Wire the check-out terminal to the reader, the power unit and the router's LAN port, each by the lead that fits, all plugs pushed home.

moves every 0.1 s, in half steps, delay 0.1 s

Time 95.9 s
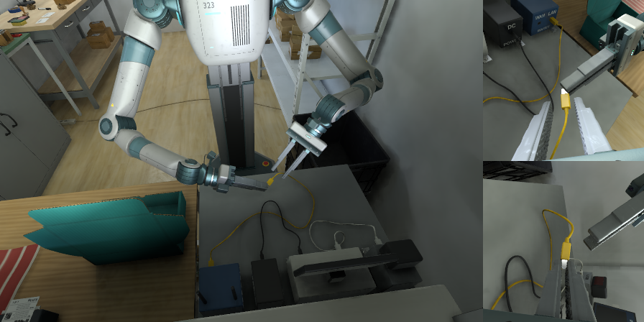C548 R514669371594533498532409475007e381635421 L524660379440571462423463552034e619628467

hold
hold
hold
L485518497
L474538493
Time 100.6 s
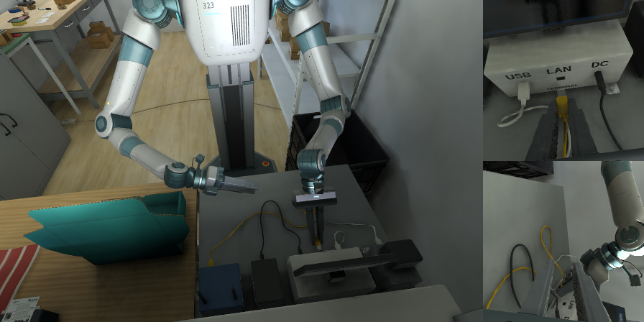C548 R505666369595532499531407479028e376634423 L552687328506577436401500490015e587643447

L500498502
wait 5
R502498502
hold
hold
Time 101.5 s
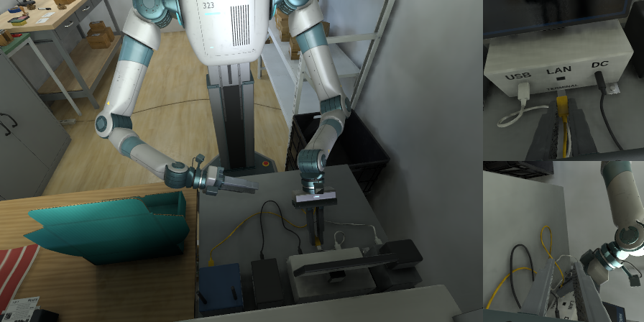C548 R505666369595532499531407479028e376634423 L552687328506576436401500490015e587643447

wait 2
L500496498
L499496494
L498494490
L499494488500498498500
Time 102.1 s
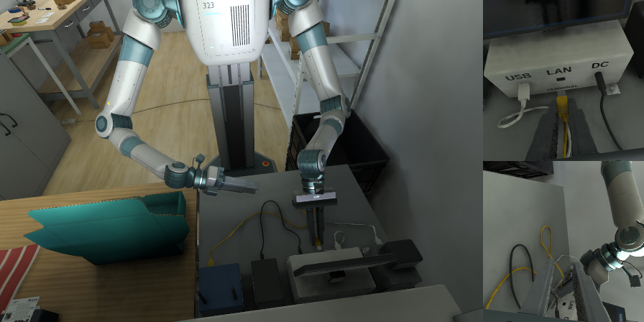C548 R505666369595532499531407479028e376634423 L552687328506576436401500490015e587642446

L499494488
L500496490
L500496490
L500496490
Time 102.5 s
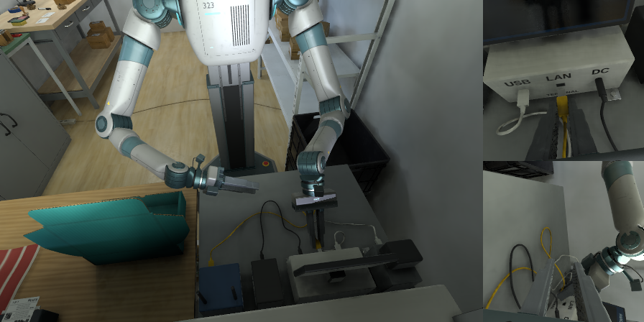C548 R505666369595532499531407479028e376634423 L551687325507576436401500489015e585642444

L500496490
L502498489
L502498489
L502498489
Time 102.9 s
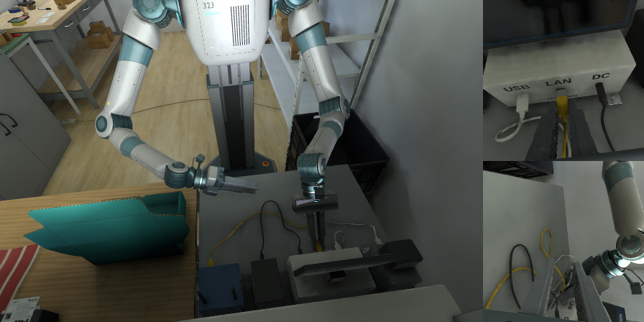C548 R505666369595532499531407479028e376634423 L552687323508576436401500489015e584641442

L502496489
L502496489
L501498487
L502498489
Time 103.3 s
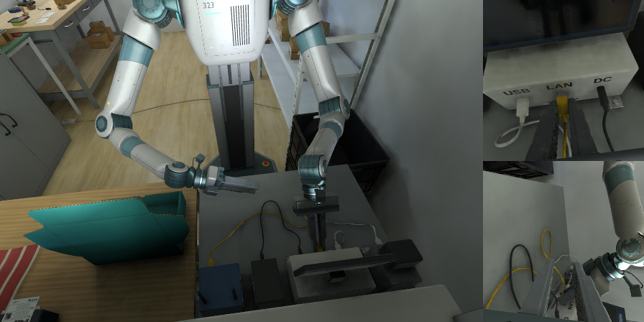C548 R505666369595532499531407479028e376634423 L552687322508577436401500489015e584641441

L502498489
L501498487
L501498485
L502498483
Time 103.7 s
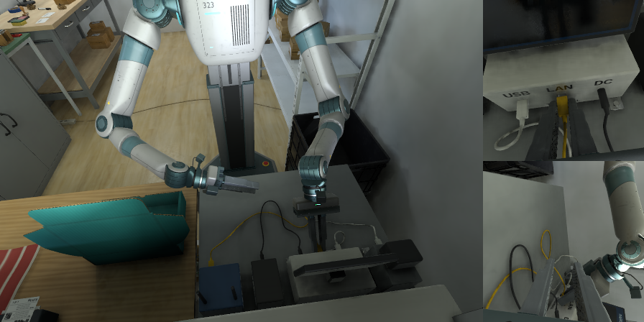C548 R505666369595532499531407479028e376634423 L552687321508577436401500489015e583640440

hold
L501496487
L503498485
L502498481
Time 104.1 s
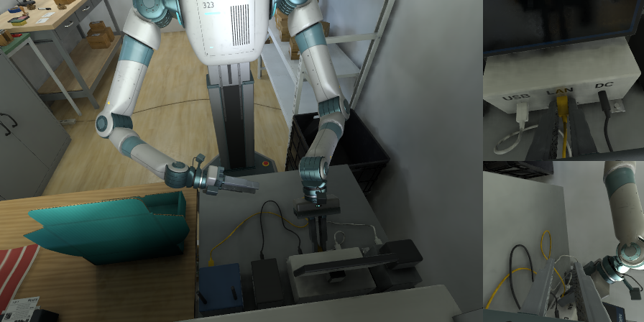C548 R505666369595532499531407479028e376634423 L552687320508577436401501489015e583640440

L500500500500500500500
L500498500498500500500
hold
hold
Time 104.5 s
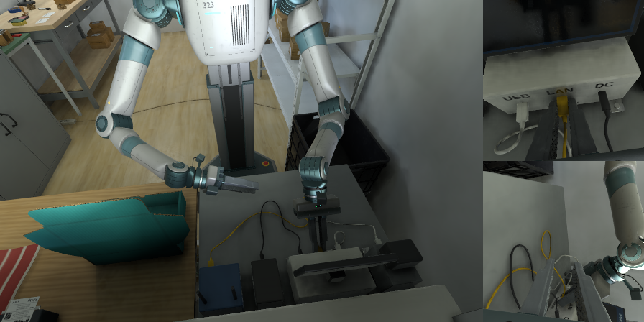C548 R505666369595532499531407479028e376634423 L552687320508577437401501489015e583640440

hold
hold
L498498502498500500500
L497498505
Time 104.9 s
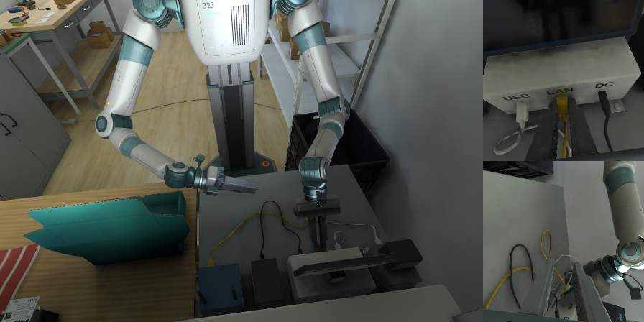C548 R505666369595532499531407479028e376634423 L552687320507577436401500489015e583640440

L497496507
hold
hold
hold
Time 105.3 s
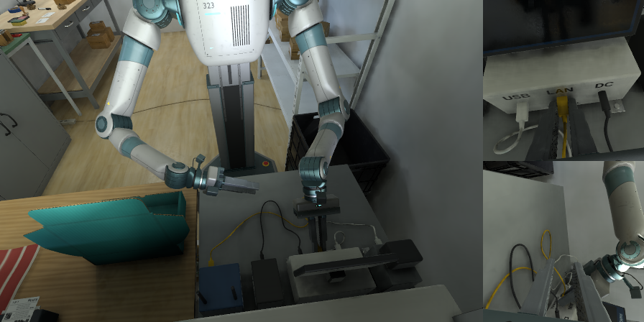C548 R506666369595532499531407479028e376634423 L552687320508576436401500489015e583641441

L498496502
hold
hold
hold
L500498502
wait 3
L500498502500500500514
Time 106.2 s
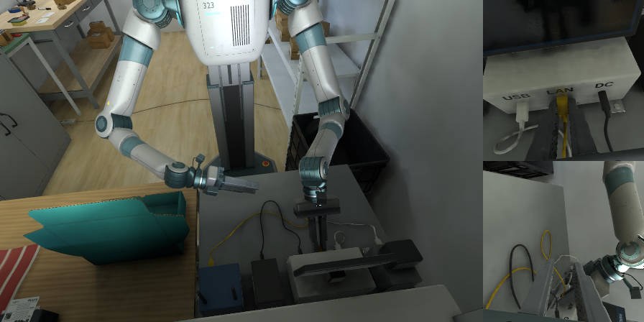C548 R505666369595532499531407479028e376634423 L552687320507576436401500489015e583641440

L500498502500500500513
hold
hold
L499494504
L497484515
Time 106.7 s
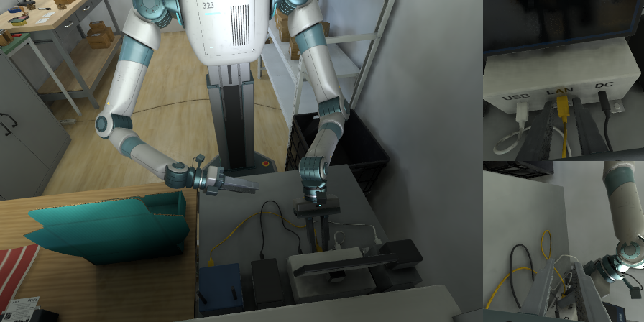C548 R505666369595532499531407479028e376634423 L552687320507576436401500489029e583641440

L498468527
L497450540
L496436548
L494430555
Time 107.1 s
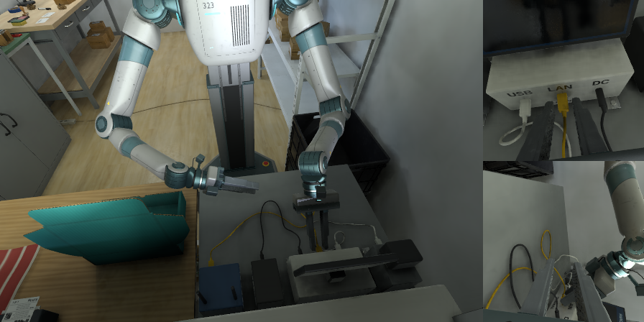C548 R505666369595532499531407479028e376634423 L552683324507576436401500489028e585641442

L493428561
L492430567
L490434568
L493444563500500500500
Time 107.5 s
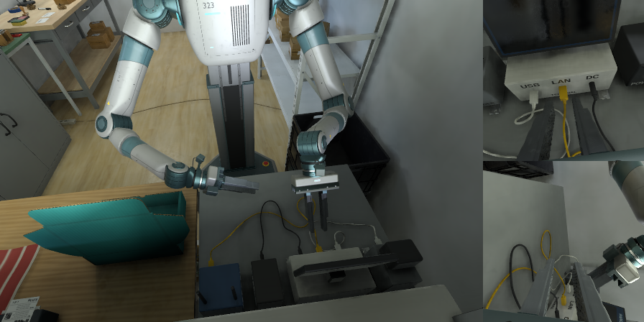C548 R505666369595532499531407479028e376634423 L550671334507576436401500489028e589641446

L494456555
L496472536
hold
hold
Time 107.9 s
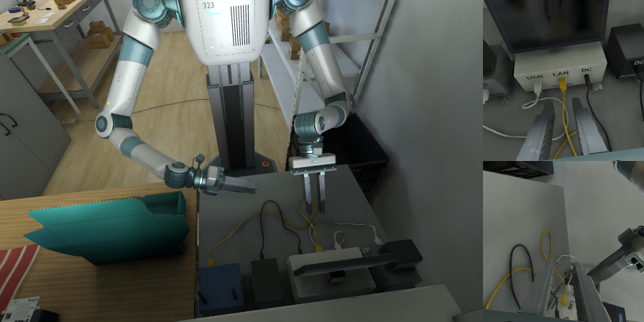C548 R505666369595532499531407479028e376634423 L549663343507576435401500489028e592641450

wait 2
L500498502
hold
L502498502
Le507494496
hold
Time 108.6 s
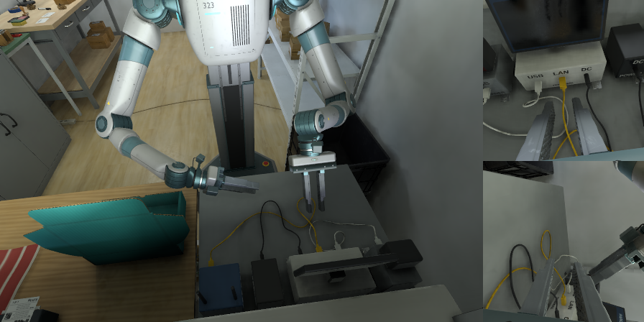C548 R505666369595532499531407479028e376634423 L549662343507576436401500489028e593641450

hold
hold
L498498502
hold
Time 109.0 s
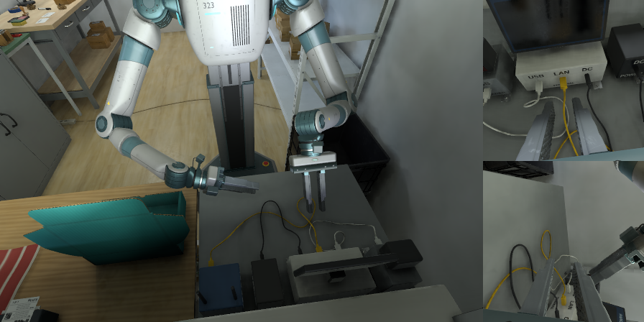C548 R506666369595532499531407479028e376634423 L550662343507576436401500489028e593641450

hold
hold
hold
hold
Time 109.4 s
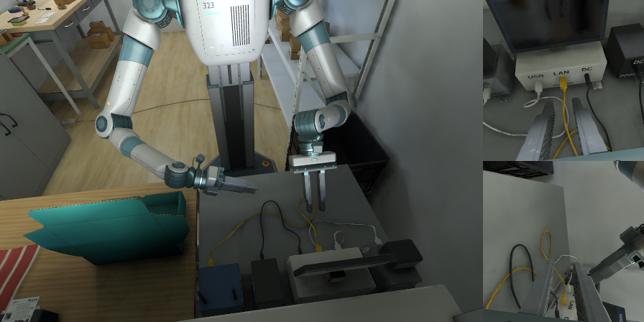C548 R505666369595532499531407479028e376634423 L549662343507576436401500489028e593641450

hold
hold
hold
hold
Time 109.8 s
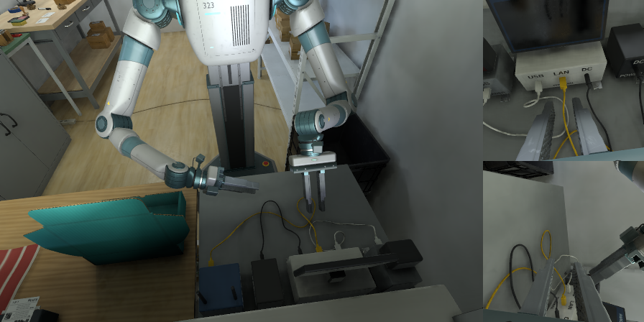C548 R505666369595532499531407479028e376634423 L549662343507576436401500489028e593641450

done
